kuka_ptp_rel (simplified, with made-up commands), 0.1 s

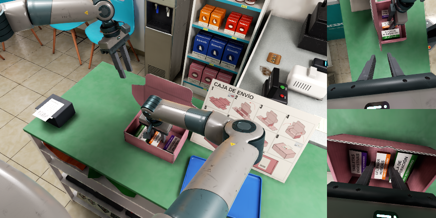R joints 81 14 -107 93 -113 69 -95, 623 -4 19, 21 1 -98, -2 100 1, 49. L joints 99 38 -97 83 -72 77 -46, 694 196 257, 1 -28 -96, -100 -2 0, 40. Torso joints 838. Base. Camera 83 -266 888, 60 27 -75, 47 -88 6

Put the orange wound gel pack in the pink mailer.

R: GRIP(53.8)
